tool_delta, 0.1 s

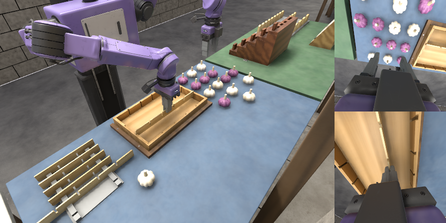R -26 527 619, -2 100 -2, 72 0 -69, 3. L 178 410 883, 0 100 0, -69 0 -72, 60. Base. Camera 582, -3 66 75, 100 5 0

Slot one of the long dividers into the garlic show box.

R499500507500501500497 L500500500 B500500500
